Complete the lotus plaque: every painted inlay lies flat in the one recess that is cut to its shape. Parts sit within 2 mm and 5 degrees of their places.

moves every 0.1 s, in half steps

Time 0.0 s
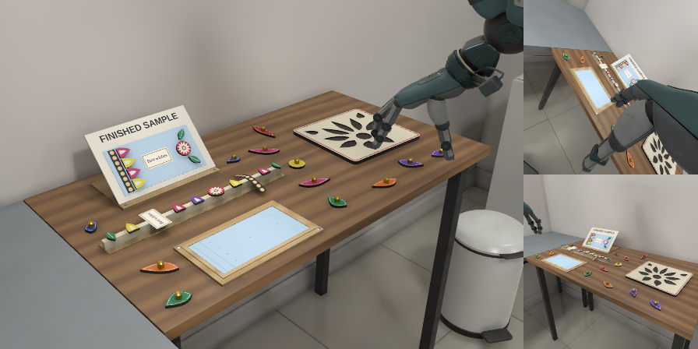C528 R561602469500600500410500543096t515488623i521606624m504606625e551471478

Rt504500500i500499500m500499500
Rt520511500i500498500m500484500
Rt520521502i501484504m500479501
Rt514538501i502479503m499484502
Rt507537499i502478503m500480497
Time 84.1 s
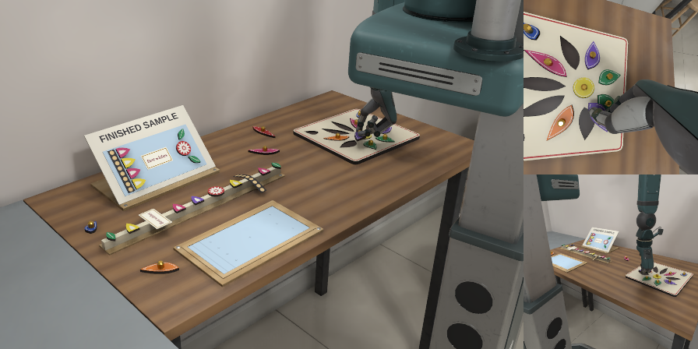C528 R561651587440580504580560495000t545546619i520545620m505540564e569504574

R459504500500572500500
R468508500500558500500
R481510499500538500500
R491508500500520500500
hold
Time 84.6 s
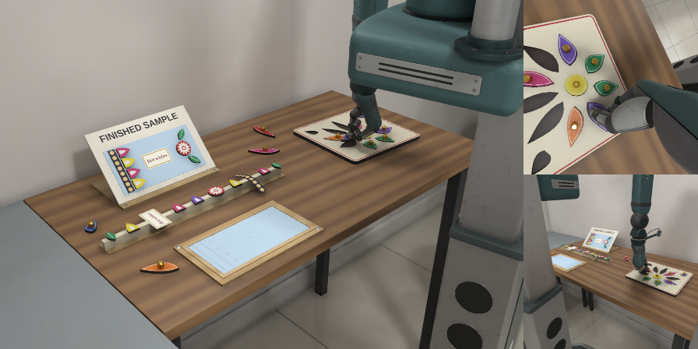C528 R554653588448580530570560461000t545546619i520545620m505540564e560505573

R498502501
R500500500500500500500
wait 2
R500500500
R500506500
R498516501
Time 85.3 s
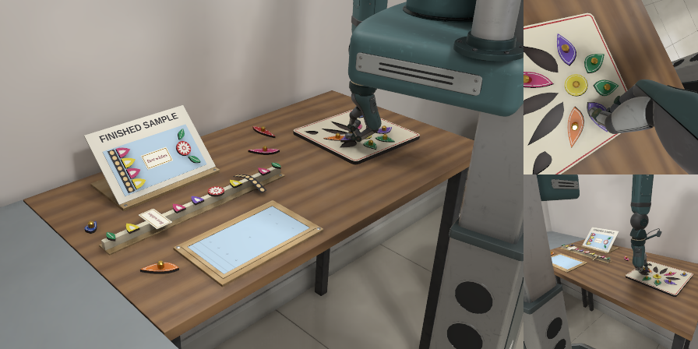C528 R554653588448580530569560460000t545546619i520545620m505540564e560506573

R498522501
R500520500
R500514500
R499508498
hold
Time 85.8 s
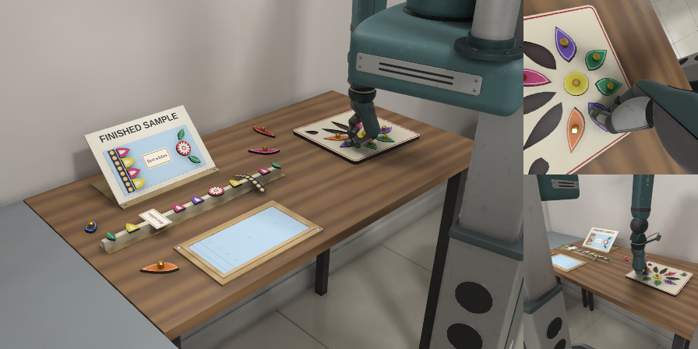C528 R553657588448580530569560460000t545546619i520545620m505540564e560510574

hold
hold
Rt501501500
hold
hold
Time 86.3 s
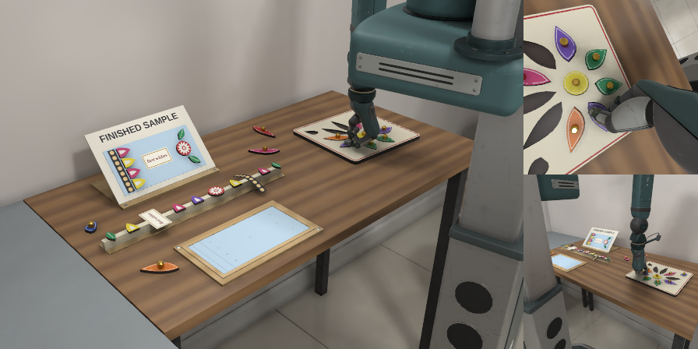C528 R553657588448580530569560460000t546546619i520545620m505540564e560510574

hold
Rt501500499
hold
hold
hold
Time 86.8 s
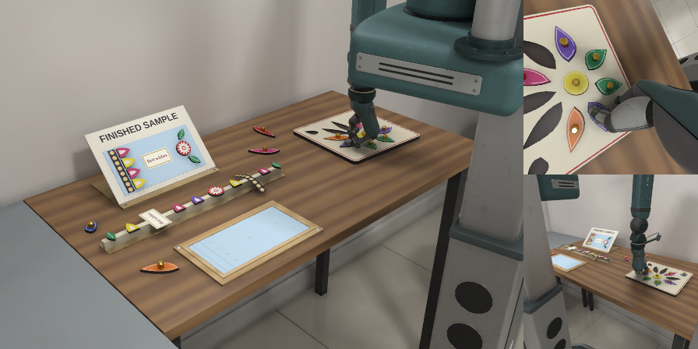C528 R553657588448580530569560460000t548546618i521545620m505540564e560510574

Rt501500500
hold
hold
Rt501500499
R500498500t508501497
R499492498
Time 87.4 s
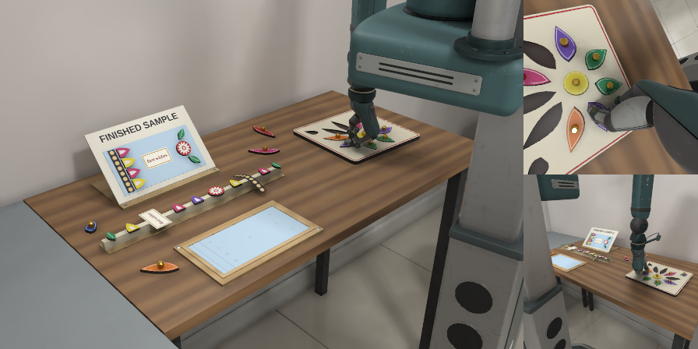C528 R553657588448580530569560460000t551546617i521545620m505540564e560510574

R496482497
R490472494500498500500
R471468482500490500500
R444466465500482500500
R413472448500472500500
